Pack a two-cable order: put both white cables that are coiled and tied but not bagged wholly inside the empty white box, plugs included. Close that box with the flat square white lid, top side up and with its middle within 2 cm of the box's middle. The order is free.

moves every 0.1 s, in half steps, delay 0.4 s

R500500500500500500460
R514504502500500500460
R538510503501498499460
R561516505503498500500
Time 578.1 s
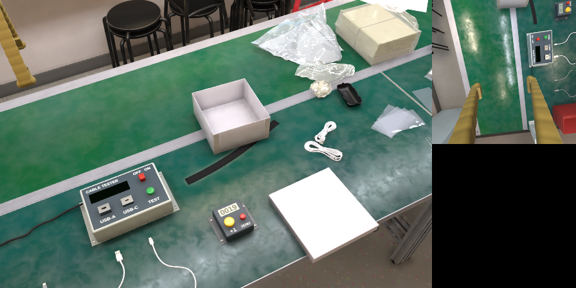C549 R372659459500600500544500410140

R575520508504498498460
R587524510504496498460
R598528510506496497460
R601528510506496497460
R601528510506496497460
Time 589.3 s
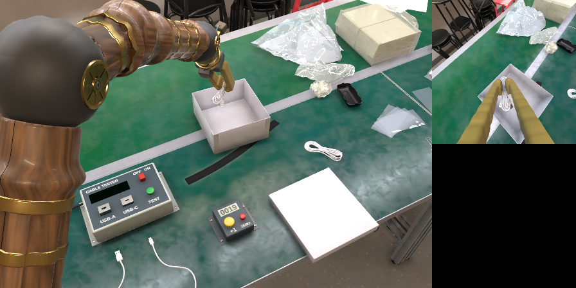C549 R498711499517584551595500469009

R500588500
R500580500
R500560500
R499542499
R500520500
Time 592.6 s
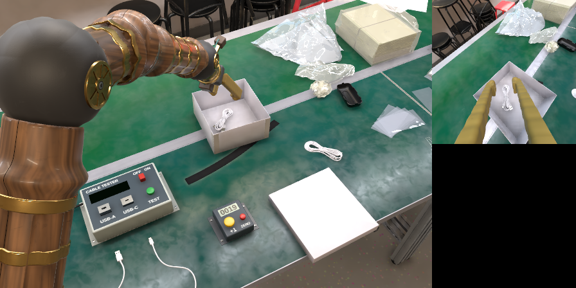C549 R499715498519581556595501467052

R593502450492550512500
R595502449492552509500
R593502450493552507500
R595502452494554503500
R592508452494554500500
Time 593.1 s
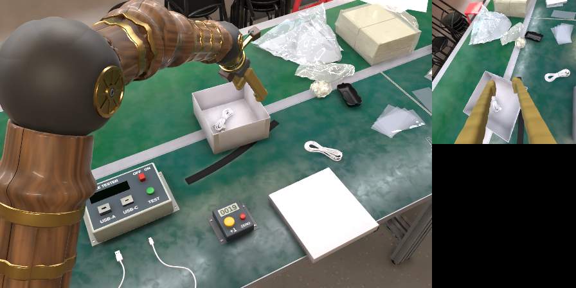C549 R521708487526586545576510436052

R591516453496554499500
R592522452496556496500
R591528453497556494500
R588534453497554492500
R584546458495550490500
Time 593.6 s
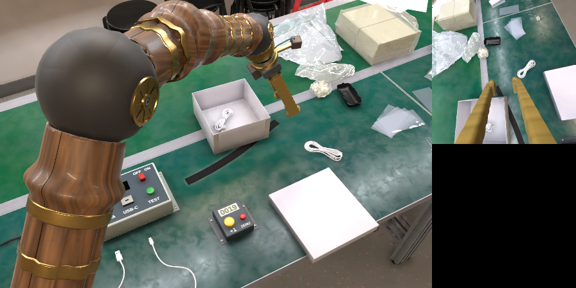C549 R546709473536590525536511407052

R571560465494546489500
R553574473493534490500
R535580483494522492500
R520566491496512496500
R510546495497506497500
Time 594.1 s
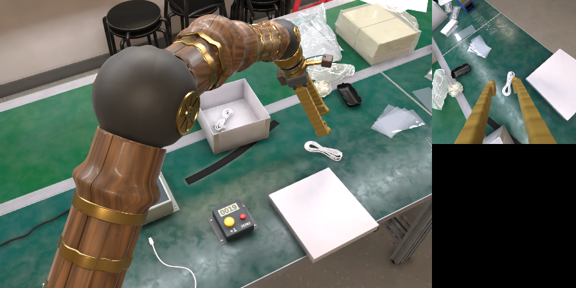C549 R571717461546589502487509401052

R504522498
hold
hold
R497512500499500501500
R497526500499502501500
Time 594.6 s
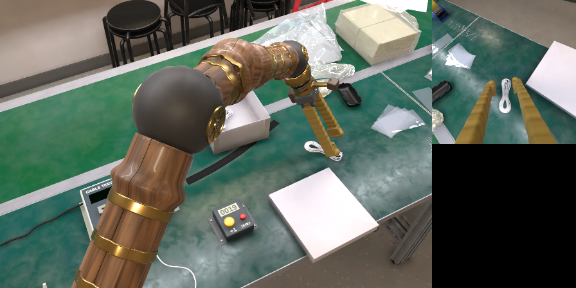C549 R580735456549586488468505406052

R499532499
R500526500
R500514500
hold
hold
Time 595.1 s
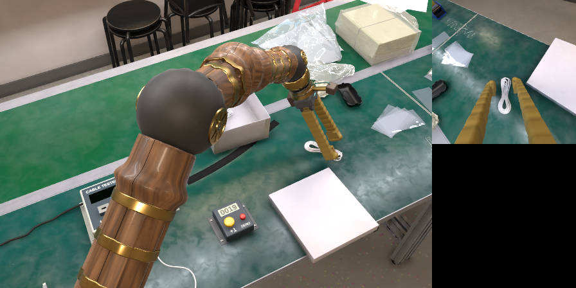C549 R580739456549586487467504406052

R500500500500500500460
R500500500500500500460
R500500500500500500460
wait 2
R500500500500500500460
R500500500500500500462
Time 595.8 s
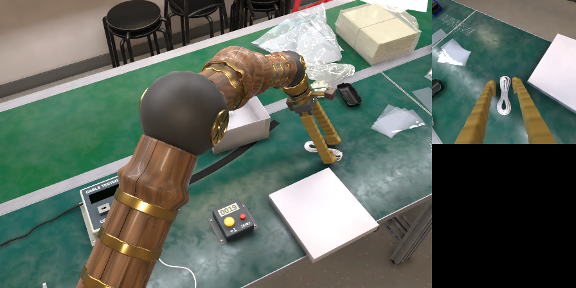C549 R580743456549586487467504406053

hold
hold
hold
hold
hold
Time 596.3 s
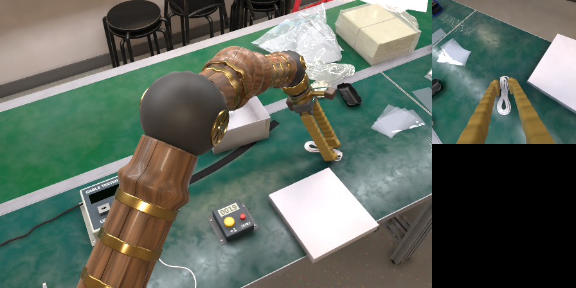C549 R580743456549586487467504406023

hold
hold
R501482499501500499500
R499458499503498497500
R490430505504494498500
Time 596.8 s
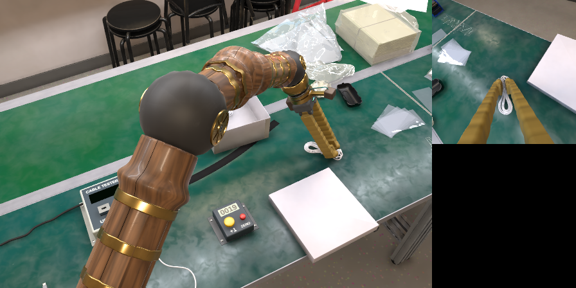C549 R580743456549586487467504406008

R480414509506490500500
R472406512506486500500
R465404517504480498500
R451412523503474500500
R437426529501468501500
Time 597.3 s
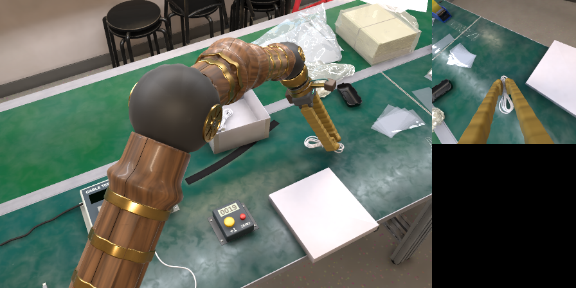C549 R579732457550586490470507405008

R422448534499462501500
R411470540497458500500
R405488543496456502500
R406498541496456502500
R404502541494456500500
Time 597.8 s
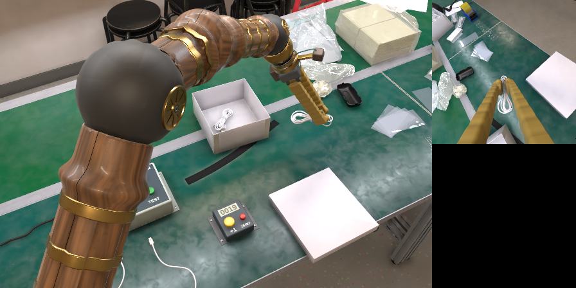C549 R565709463551586505494510401007

R404502541496456499500
R402502543496456499500
R405504543497456497500
R409512538499462499500
R419518534497470500500
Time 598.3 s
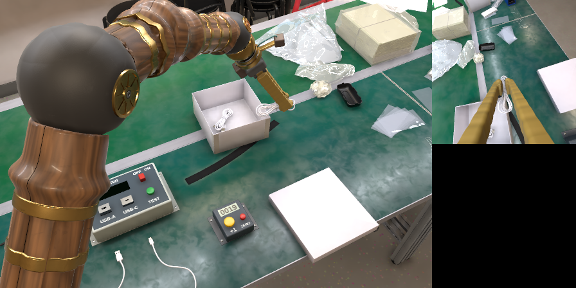C549 R539707474547586521534505406007

R439520525499480501500
R462518517500490503500
R480512509
R494504503499498501500
hold
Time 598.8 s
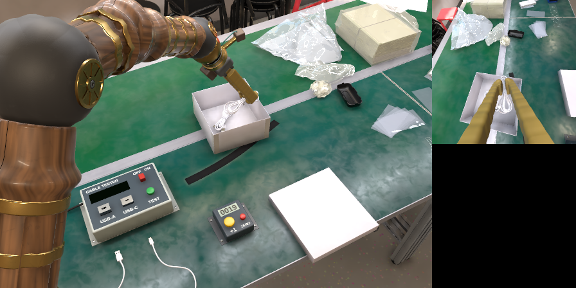C549 R515710485540585533564500423007

R501500499
hold
hold
hold
R500518500
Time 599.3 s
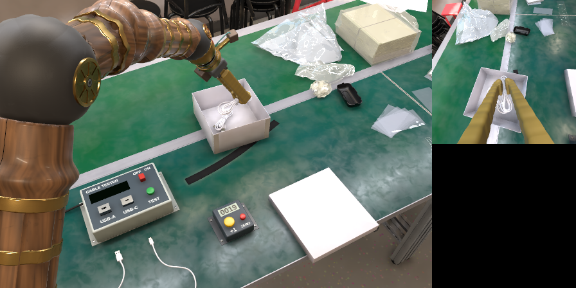C549 R511712486538586534566500425007

R503542500
R503568500
R501582501
R500586500
R499580499
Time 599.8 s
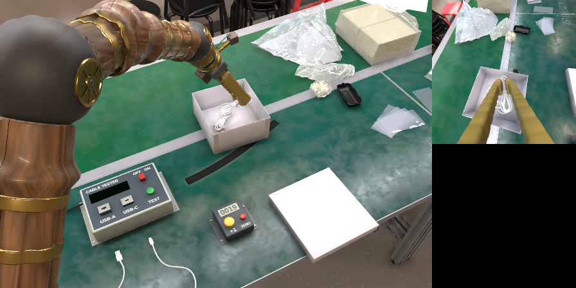C549 R511715486538586534566500425007

R500558500
R500540500
R500518500
hold
hold
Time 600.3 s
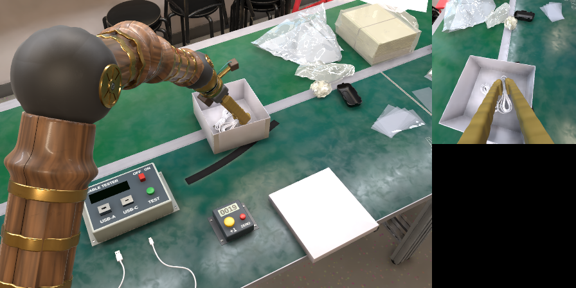C549 R511737486538586534566500425007

R500500500500500500529
hold
hold
hold
hold
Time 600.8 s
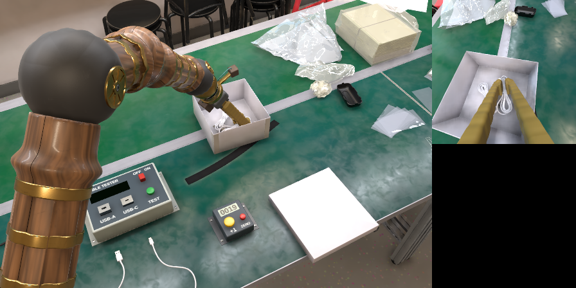C549 R512740487538586534566500425007

hold
hold
hold
hold
hold
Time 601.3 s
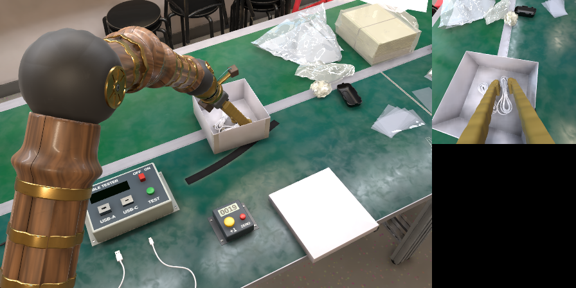C549 R512741487538586534566500425029

hold
hold
R500478500500500500522
R500454500503500500500
R500426500507500498500
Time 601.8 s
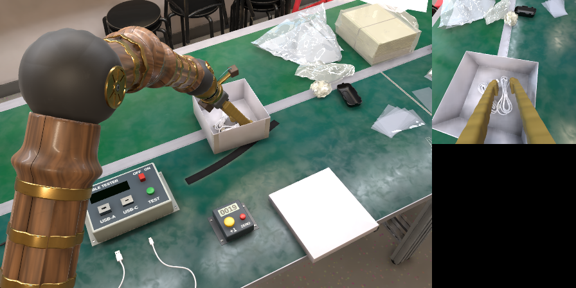C549 R512740487538586534566500425036

R500406500508500497500
R503396497510502498500
R508398488510508501500
R524422460507524512500
R540452431505542524500
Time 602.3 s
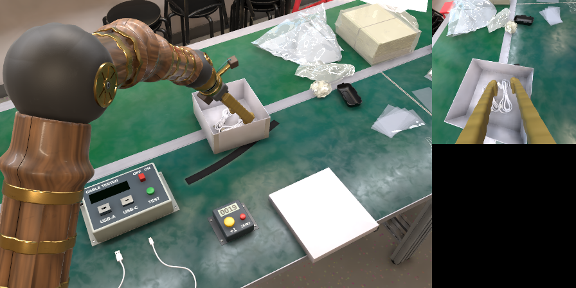C549 R512729487539584537566502425045

R551480414502552530500
R554496408501558534500
R554506405498560537500
R554508405498558537500
R554510408498558537500
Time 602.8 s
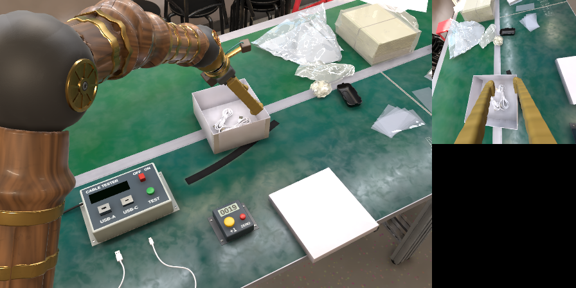C549 R518708476538586535546515413058

R554512408498560540500
R552514409497558541500
R552512409497558541500
R551514411499556542500
R550514412499556542500
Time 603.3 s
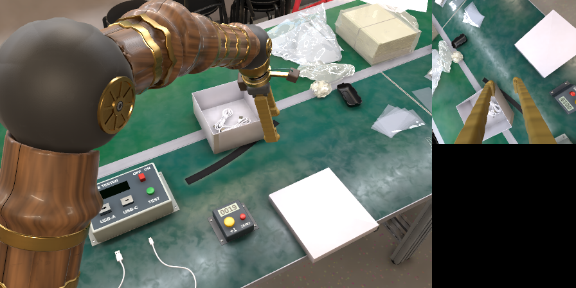C549 R533710450521596519487522403058

R548512414499554542500
R550512415500554544500
R548512416501554545500
R548512416500552547500
R548510419500550547500
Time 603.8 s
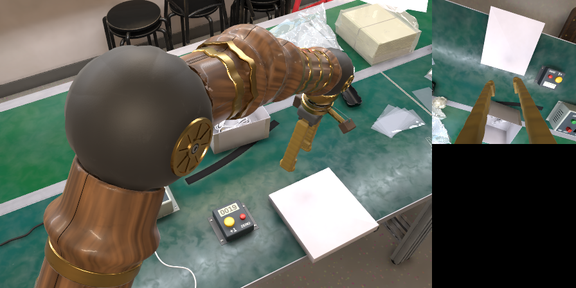C549 R547714426490598516433505426058

R548510419503550547500
R547510421504550548500
R547510421506550549500
R547508421506548549500
R547510424507546551500
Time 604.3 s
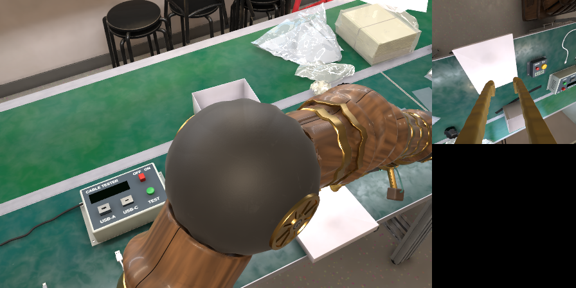C549 R560717403460587530410471467058

R543516431510546551500
R538526439510544553500
R530540454512542555500
R520556467512538555500
R511568483510534556500
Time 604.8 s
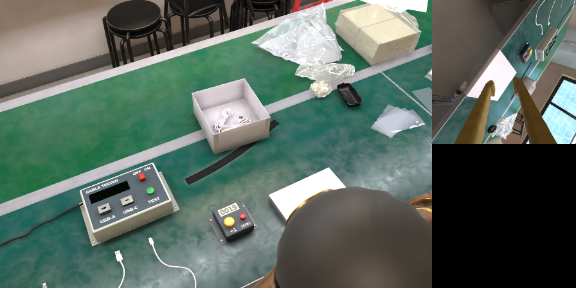C549 R574719382446561558427432503058

R504576496510530553500
R500566503508524541500
R497546506507516528500
R497522503503508514500
hold
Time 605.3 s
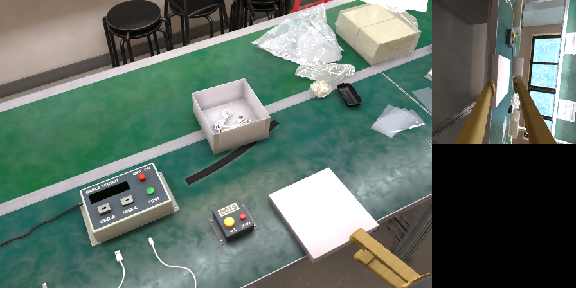C549 R580734372449526582475404515058

hold
hold
R491502519
R483504536
R481504540
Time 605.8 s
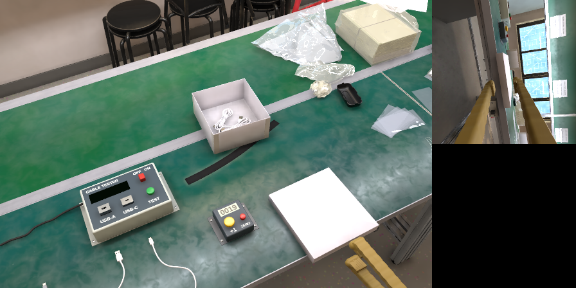C549 R580742373454514588494401513058

R484504534501500499500
R491502519
hold
hold
R499500501500500500460
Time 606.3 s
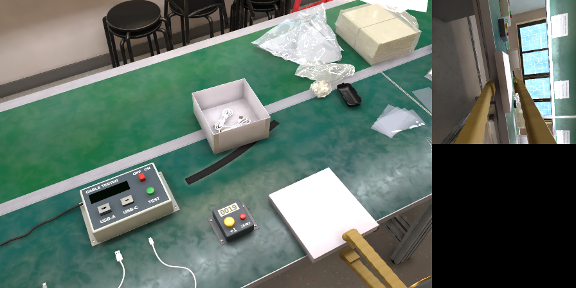C549 R576743380454514588493401513058

R499500501500500500460
R500500500500500500460
hold
R499498499500500500460
R499498499500500500464
hold
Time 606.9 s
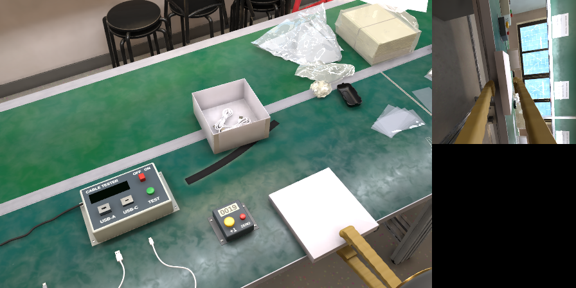C549 R575743382454514588493401512058

hold
hold
hold
hold
hold
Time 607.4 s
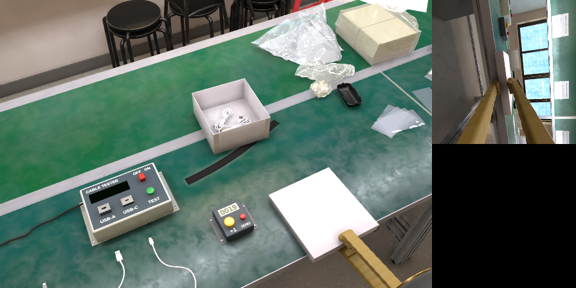C549 R575743381454514588493401512025

R500482500
R499460501
R493438507
R488424516
R477418530499500501500
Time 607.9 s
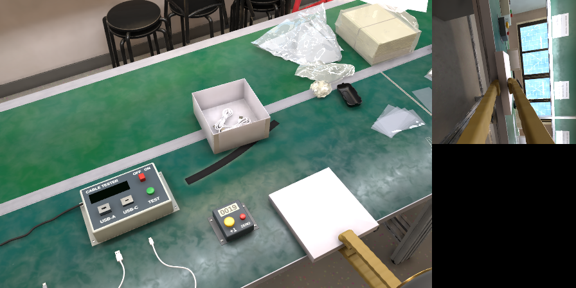C549 R575743381454514588493401512023

R469416542
R463418548499502499500
R459422552
R455430559499502499500
R450440568
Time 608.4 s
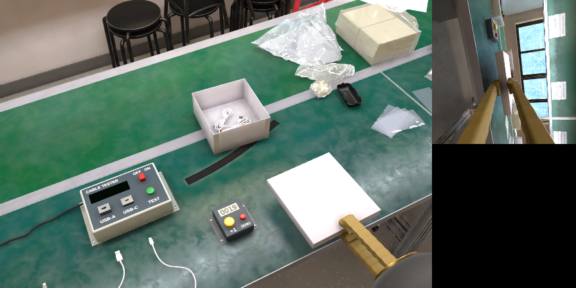C549 R572727385454515588493401513023

R444456574499502499500
R442470577496504499500
R440484581496504499500
R439492583496504499500
R437496581496504499500
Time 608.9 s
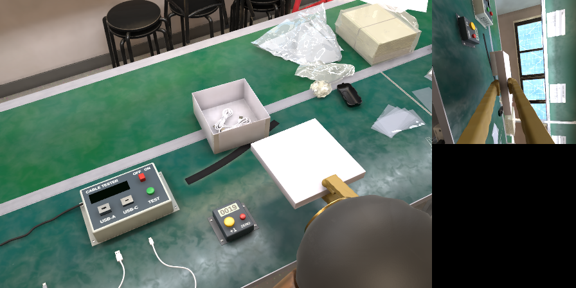C549 R561707401455517588492401515023

R437498581497504497500
R439498583497504497500
R439498583494504497500
R437498581494504497500
R437500581496504499500
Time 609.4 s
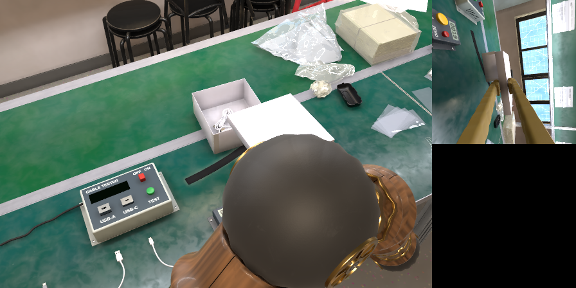C549 R544702423458522588491402520023

R439502583497504497500
R440504581497504497500
R444510574
R451514564499502499500
R463514548
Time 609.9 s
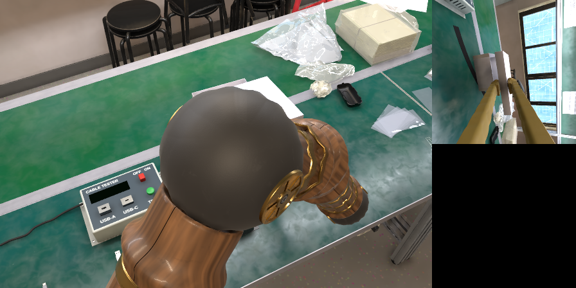C549 R526702446461526588490404524023

R476512532
R489506514500502500500
R496500504
hold
hold
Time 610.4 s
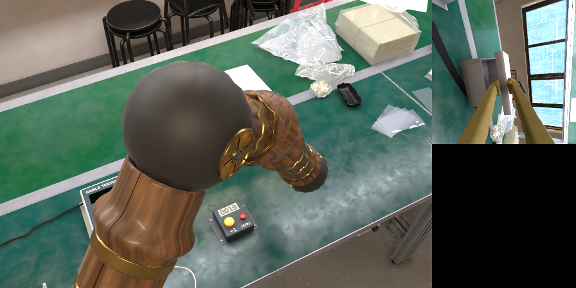C549 R512705465464529588489404527023

hold
R500516503
R499534504501502501500
R497540503
R500538497
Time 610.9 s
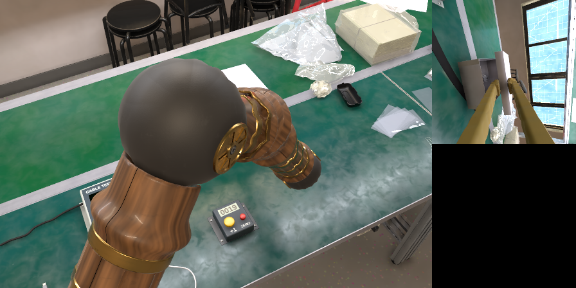C549 R511706467464529589489404527023

R503530491
R505520486
R504510490
hold
hold
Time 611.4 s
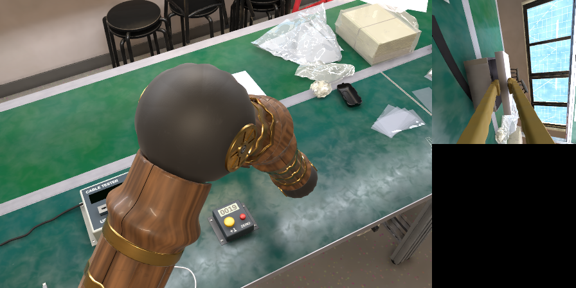C549 R511715467465528589490404527023

R500500500500500500500
hold
hold
hold
R500502500500500500540
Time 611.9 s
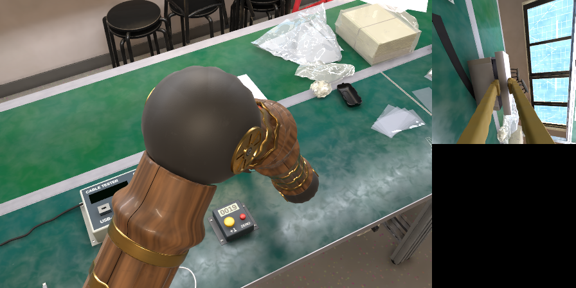C549 R511716466465528589490404526023

R500502500500500500540
R500502500500500500540
R500502500500500500540
R500502500499500499540
R500504500499500499540
R499506499499500499540
R500510497497500500540
R501514499497500500540
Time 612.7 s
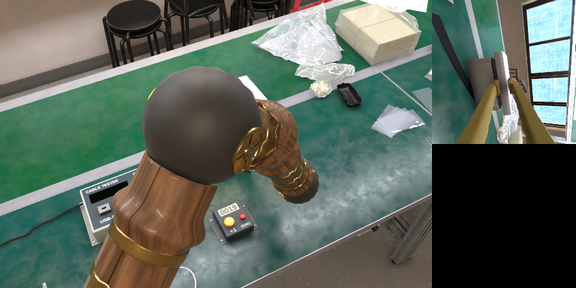C549 R511716466465527590490404525029

R500520503499500499540
R500524506499500499540
R500528506499500499540
R502530507499502499534
hold
